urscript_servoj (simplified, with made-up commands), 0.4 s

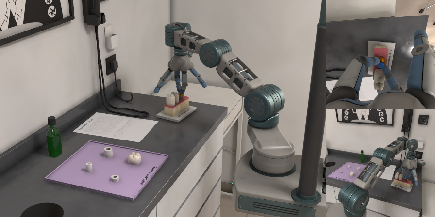R joints 69 -45 50 40 71 90 139, 513 -407 107, 0 0 -100, -59 81 0, 15, tips 0 -17 158, 112 0 148, 0 17 158, -111 0 148. Torso joints 586. Camera -52 1443 837, 30 -87 -39, -95 -33 -1
servoj([1.1980, -0.7792, 0.8776, 0.6926, 1.2386, 1.5683, 2.4246])
rq_move(231)
set_thumb([0.000, -0.017, 0.158])
set_index([0.112, 0.000, 0.148])
set_middle([0.000, 0.017, 0.158])
set_ring([-0.111, 0.000, 0.148])
set_torso([0.586])

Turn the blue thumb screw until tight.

servoj([1.2927, -0.8808, 0.8409, 0.7303, 0.9993, 1.5674, 2.0263])
rq_move(214)
set_thumb([0.000, -0.023, 0.158])
set_index([0.120, 0.000, 0.142])
set_middle([0.000, 0.022, 0.158])
set_ring([-0.119, 0.000, 0.142])
